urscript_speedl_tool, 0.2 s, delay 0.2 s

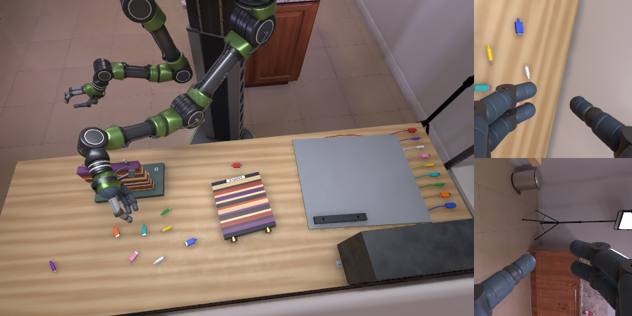R -768 956 807, -90 26 -36, -24 -97 -10, 34, tips 0 -26 146, 12 25 146, -12 25 146. L -330 788 232, 36 78 -52, 20 -60 -77, 33, tips 0 26 145, 12 -25 147, -12 -25 147. Base. Camera 1923, 0 88 47, 100 0 0

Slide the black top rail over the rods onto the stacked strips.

speedl(in_tool([0.000, 0.000, 0.000, 0.00, 0.00, 0.00]), a=5) # right
rq_move(186) # right
set_thumb([0.000, 0.000, 0.000]) # right
set_index([0.000, 0.000, 0.000]) # right
set_middle([0.000, 0.000, 0.000]) # right
speedl(in_tool([0.131, 0.154, 0.178, -0.69, -0.02, -0.02]), a=5) # left
rq_move(189) # left
set_thumb([0.000, 0.000, 0.000]) # left
set_index([0.000, 0.000, 0.000]) # left
set_middle([0.000, 0.000, 0.000]) # left
set_base([0.000, 0.000, 0.00])
